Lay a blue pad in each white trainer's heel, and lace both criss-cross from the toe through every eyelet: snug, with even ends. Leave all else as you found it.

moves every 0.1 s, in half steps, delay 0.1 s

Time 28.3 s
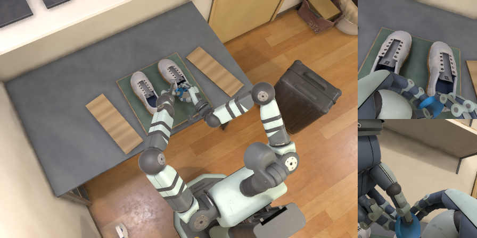C569 R524825403431562539496444583038t513512604i521562605m505563605r491536547e601765375 L521822402573556541569438462008t513471605i520451606m505451606r492466555e496757305

Lt501493497i499508498m500505497r500500499
Lt501490495i498510497m499508496r500500497
Rt500509499i499495499m500495499 Lt501489496i498508498m499507497
R503498497t500503500i500498500m500498500
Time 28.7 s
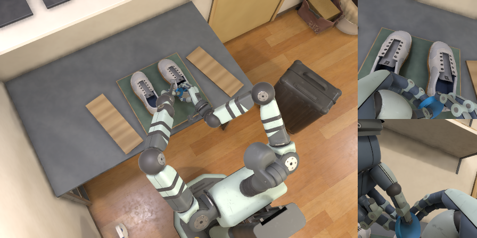C569 R524824403431562539496444583038t513512604i521562605m505563605r491536547e601765375 L521822402573556541569438462006t513471604i520452605m505452605r492466553e496757305

R504496495t500499500i500501500m500501500 Li499507498r500500498
R509492492 Lm500505497r500500498
R517484488i500501500m500501500e509484492 Lt501488496r500500498
R534470481498498499500t500499500i500501500m500501500e519458474
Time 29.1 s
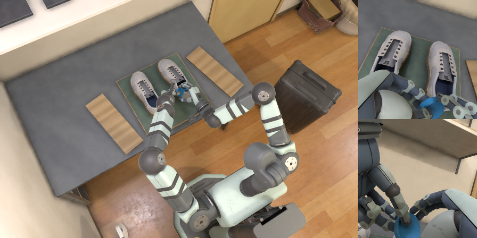C569 R525824402431562539496444583041t513510605i521563606m505564606r491536547e601764375 L521822402573556540569438461005t512471604i520453606m505453605r492466551e496757305

R547462481497498495500t500497500i500505500m500504500r500499502e535438464 Lm500505498r500500498
R545470493494494485500t500494500i500509500m500508500r500499504e570448485 L497498497499504504500
R535484508491490477500t500492500i499511500m500510500r500499506e598476511 L493500499497510510500
R523496519488488474500t500493500i499509500m500509500 L487504503494516516500t502488496r500499498
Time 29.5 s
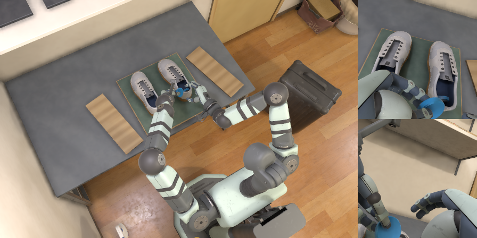C569 R533818400435567535490447584050t513507605i521570606m505570606r492535550e609754370 L521822401572557539569439460005t512471604i520453606m505452605r492466549e496757305

R514502524486486473500t500496500r500499504 L482506503491522521500
R508504525487484471500t500499500r500500503 L477504499491528524500
R506506524489484473500r500500502 L476504498491528526500
R505506525489486473500 L474504497491528526500r500499499
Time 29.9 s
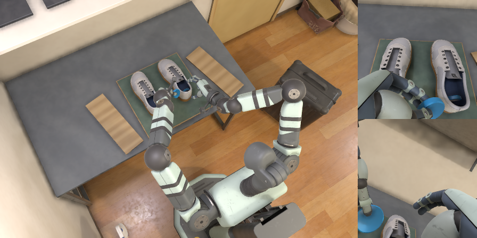C569 R537819405447582522472459587062t513502605i520576606m506577606r492534555e626754373 L517824402568570523570448452005t512471604i520453606m505452605r492465547e500756308

R507508526489486473500 L476506498490528525500
R505508528489486473500 L477506499490530525500
R505510528489486473500 L477506499491530526500
R504510527488486474500 L478506498491528526500
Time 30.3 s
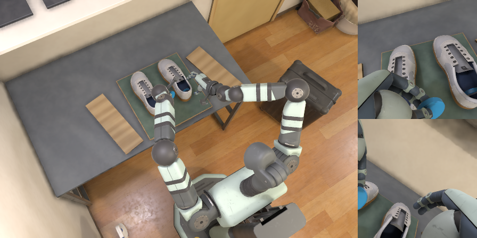C569 R538821411462592510457473586062t513502605i520577606m506577606r492534555e630755374 L511825401557582505568457440005t512471604i520453606m505452605r492464546e507756312

R505510525487486471500 L477506497491528526500
R504508527487488471500 L478506498490530528500
R504508527489488473500 L477506499490530528500
R504510527489486473500 L478506498491528526500
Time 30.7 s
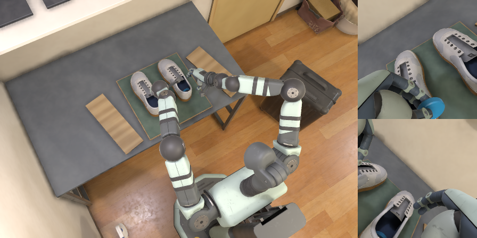C569 R540823416480598498445490583062t513502605i520577606m506577606r492534555e627756375 L506827401539592489562466429005t512471604i520453606m505452605r492464546e513757317

R504510527488486474500 L478506498490528525500
R504510527489486473500 L477508497490528525500
R504510524489486473500 L478508498491528526500t503488496
R502510523489488475500 L480508496491528526500
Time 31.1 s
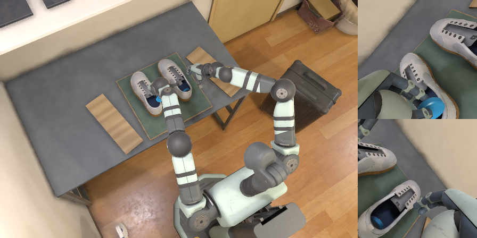C569 R541826422500599489437509577062t513502605i520577606m506577606r492534555e618757375 L500829401518596477552471420005t512471604i520453606m505452605r492464546e519759321

R502508520489490478500 L483506496491526524500
R503506515493492484500 L485504496493520518500
R502504507496494489500 L490502497495514512500
R502500501
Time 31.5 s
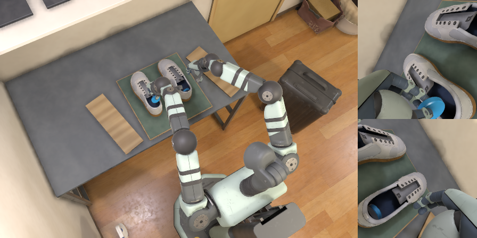C569 R542828426515597483434523571062t513502605i520577606m506577606r492534555e607760374 L496831400499596470542473413005t513471604i520453606m505452605r492464546e524760323

R501498498 L500500497500502503500
hold
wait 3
L499498494
R499500494
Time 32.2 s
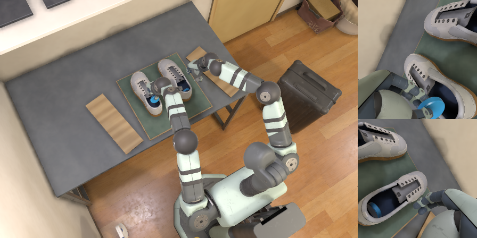C569 R542828426516597482433524571062t513502605i520577606m506577606r492534555e605761374 L496831400497595470541474413005t513471604i520453606m505452605r492464546e525760323

hold
R500498497
hold
hold
L501514496
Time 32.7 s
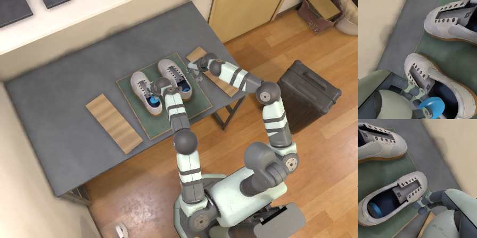C569 R542828426516597482433524571062t513502605i520577606m506577606r492534555e605761374 L496831400497595470541474413005t513471604i520453606m505452605r492464546e525760323

L504530493
L505548491
L505552491
L504550493
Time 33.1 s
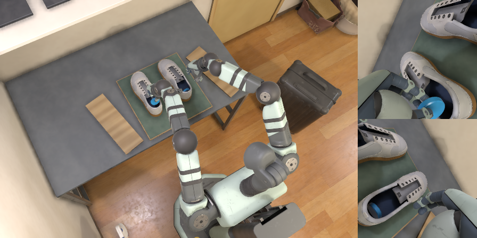C569 R542828426516597482433524571062t513502605i520577606m506577606r492534555e605761374 L496837399497595470541474413005t513471604i520453606m505452605r492464546e524761324

L502538494
L501532496
L501532496
L501530496
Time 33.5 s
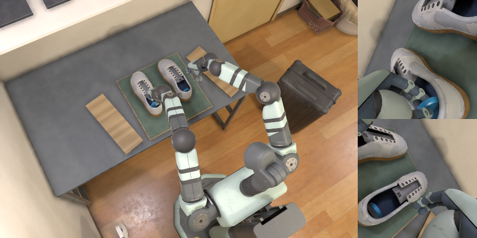C569 R542828426516597482433524571062t513502605i520577606m506577606r492534555e605761374 L496846399497595470541474413005t513471604i520453606m505452605r492464546e523764326

L501524496
L501514498
L501504498
hold
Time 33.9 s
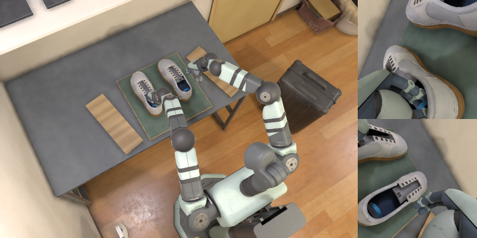C569 R542828426516597482433524571062t513502605i520577606m506577606r492534555e605761374 L497851398497595470541474413005t513471604i520453606m505453605r492464546e523766327

hold
hold
L500500497t502491497i499505498m500504498
Lt501497499i499502499m500501499
Lt500501500i500499500m500499500
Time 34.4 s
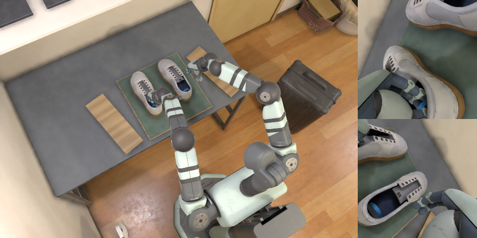C569 R542828426516597482433524571062t513502605i520577606m506577606r492534555e605761374 L497851398497595470541474413006t513471604i521453606m506452605r492464546e523766327

L500496497
L500486500i500499500m500498500
L500474500t500501500i500499500
L499460502t500503500i500497500m500496500
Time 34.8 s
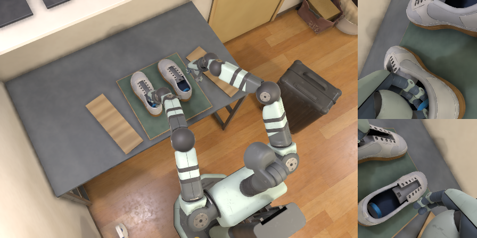C569 R542828426516597482433524571062t513502605i520577606m506577606r492534555e605761374 L496850399497595470541474413009t513473605i521451606m506451605r492464546e523766327

L497448500
L488436495503502497500t500501500m500498500
L477428487505504491500t500499500i500497500m500499500r500501504
L462430474507508485500i500498500
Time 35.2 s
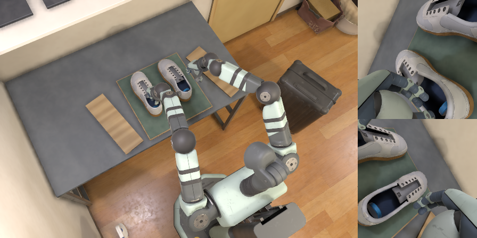C569 R542828426516597482433524571062t513502605i520577606m506577606r492534555e605761374 L496840399497596471541474412014t513475605i521449606m506448605r492464546e523762324

L454442465510510482500i499499499r500501504
L460460467510508485500r500501505
L475476477506506489500
L490488490r500501504
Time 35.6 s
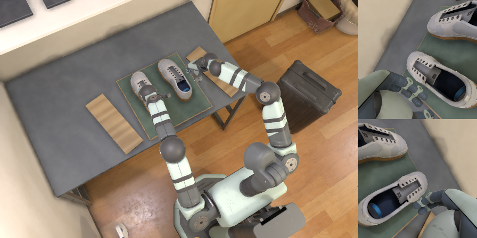C569 R542828426516597483433524571062t513502605i520577606m506577606r492534555e605761374 L487828393507597477532476408014t513474605i520447605m506448605r492466553e513755315

Lr500500502
L501498498
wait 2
Lt499506501i501491501m500496500r500500501
Lt499525501i501471499m500482501r499499513
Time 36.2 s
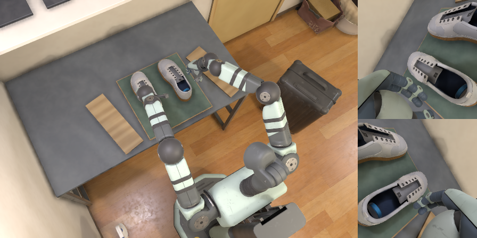C569 R542828426516597482433524571062t513502605i520577606m506577606r492534555e605761374 L486827393508597477531476408014t513474605i520447605m506448605r492466555e512754313

Lt498543495i499458494m499460496r498479536
Lt499546487i498456487m498450488r496447539
Lt500535484i497472488m498464488r498425518
Lt500519488i498483489r500441498
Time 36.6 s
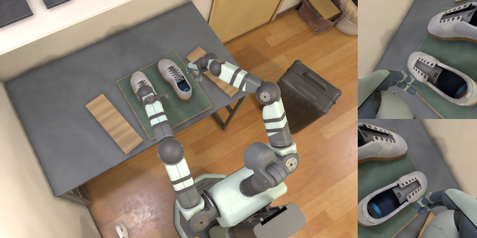C569 R542828426516597482433524571062t513502605i520577606m506577606r492534555e605761374 L486827393508597477531476408081t511512602i519407601m505411603r490449591e512754313

Lt502508494m499491494
Lt501503497r501491494
Lt501501498m500496497
Rt500496500i500505498m500502499r500500501 Lt500501498
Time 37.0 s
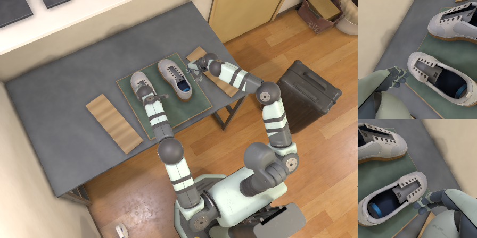C569 R542828426516597482433524571062t513502605i520577606m506577606r492534555e605761374 L486827393508597477531476408081t513530591i518391590m503391592r490390589e512754313

Rt500485497i500517494m499511497r500501513
Rt500475492i499527489m499519495r498521536
Rt499473486i498527486m498526490r497552540
Rt498481487i498518489m498524488r498574518
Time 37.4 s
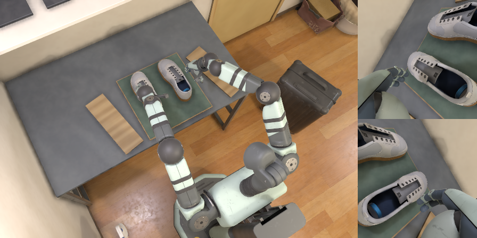C569 R542828426516597482433524571080t513489602i520592601m505587603r491535571e605761374 L486827393508597477531476408081t513531589i518390590m504389591r490389588e512754313

Rt500490492
hold
Rt501497497r501510494
L501498498
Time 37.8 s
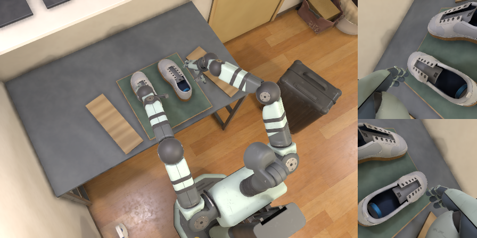C569 R542828426516597482433524571080t512470591i518610590m503610592r489607590e605761374 L486827393508597477531476408081t513531589i518390590m504389591r490389588e512754313

R496502499503500503500 L503500503504500501500
R489506501509500508500 L505504509510500503500
R477512502517500514500 L509508518518500507500
R466514503522500521500 L512512526526500509500
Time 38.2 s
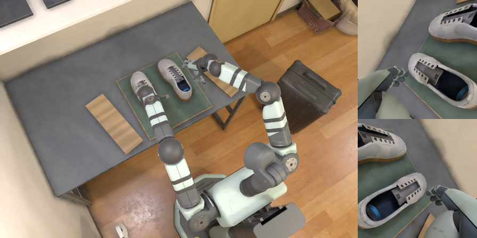C569 R541829427514598485433521571080t512469589i518610590m503610591r490611588e606761374 L486827394507598480531479407081t513531589i518390590m504389591r490389588e512754313

R462518505526500524500 L514516530532500511500
R459520505527500527500 L514518533534500512500
R458520504528500529500 L516518534534500512500
R458520504530500527500 L516518534534500512500
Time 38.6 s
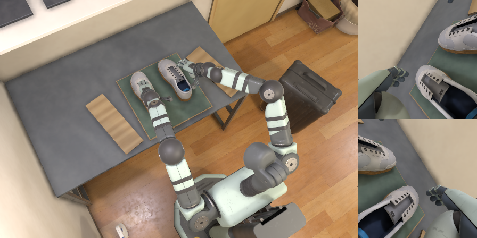C569 R532833429498600503432497573080t512469589i518610590m503611591r490611588e609763376 L489831401500600501532501405081t513531589i518390590m504389591r490389588e512753313

R459526505528500526500e496534520 L514520533534500512500
R463532503525500523500 L514524533534500512500e492526522
R477542499516500516500 L512536523526500509500e491532524
R490548497509498508500 L510544510516500506500
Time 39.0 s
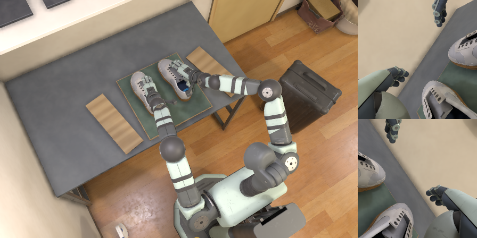C569 R523838430480596522435471570080t512469589i518610590m503611591r490611588e609768380 L492835409491596525531526409081t513531589i518390590m504389591r490389588e513756316

R499550494 L507548501507500504500
R503542497502500501500 L503544497
R501538498 L502542494
R497532503502500501500 L500534497
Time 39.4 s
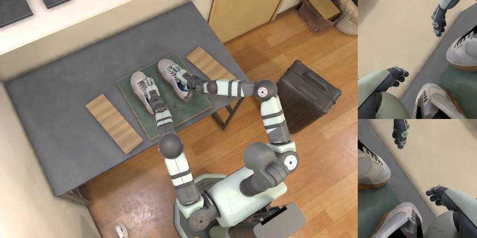C569 R522848430477594525435466568080t512469589i518610590m503611591r490611588e607774382 L493845411489594532530534411081t512531589i518390590m504389591r490389588e512762320

R494516511503500503500 L497524503504500501500
R492502516505500507500 L494516511506500502500
R489496520506500508500 L490504515506502502500
R490498518509500508500 L489498517509502502500
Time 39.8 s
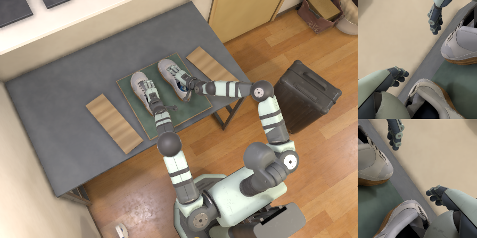C569 R520852433475593527436463568080t512469589i518610590m503611591r490611588e605778383 L492851412488593534530536412081t513531589i518390590m504389591r490389588e511766323

R494504511511500509500 L489498514512500505500
R497508503513500513500 L492502509515498504500
R501514498508500509500 L496506505515500504500
R501518498505500504500 L500510500512500505500
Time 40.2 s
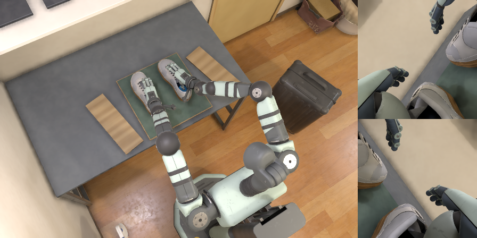C569 R519853436468589534439454565080t512469589i518610590m503611591r490611588e605781384 L490851416486590541529543414081t513531589i518390590m504389591r490389588e510769324

R503518497 L500516497
R504516495 L503518497
R506508489 L504514495
R510506485 L504512493
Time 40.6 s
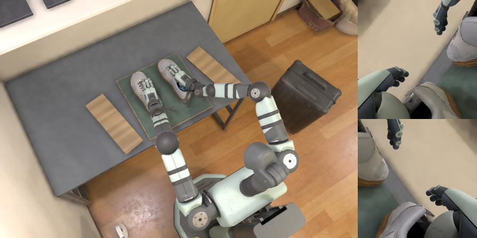C569 R519856436467587536440451564080t512468589i518610590m503611591r490611588e605783385 L490854416485588545528548417081t513531589i518390590m504389591r490389588e509772326

R511506480 L506508489
R512506482t501499499 L508506484
R511508480 L511506480
R511508480t502499499 L511506480
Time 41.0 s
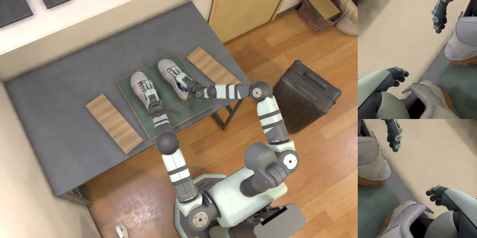C569 R521856433467588535440452564080t512469589i518610590m503611591r490611588e606782385 L491855415485588545528548417081t512530589i518390590m504389591r490389588e509772326

R511506480 L511506483503500500500t501502499
R510508485 L509506486t502502499
R506508489t502498499 L506506489
L504508493500500500500
